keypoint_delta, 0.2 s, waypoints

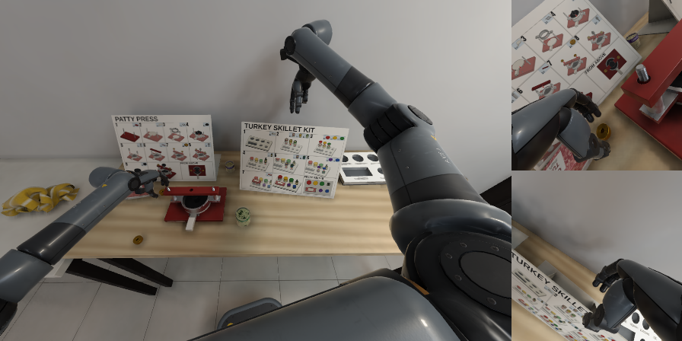R 154 327 610, -3 88 -48, 6 48 87, 51, tips 17 13 124, 27 80 125, 6 80 124, -13 41 66. L -417 606 437, 1 100 1, -25 1 -97, 47, tips 17 -15 123, 26 -79 125, 6 -79 125, -13 -40 66. Base. Camera 644, 0 74 67, 100 0 0

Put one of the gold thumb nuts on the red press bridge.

R500500499498502505499498497t500500500i500501499m500500500r500500500 L500518500503500512497500488t500495500i500508500m500508500r500499499 B500500500
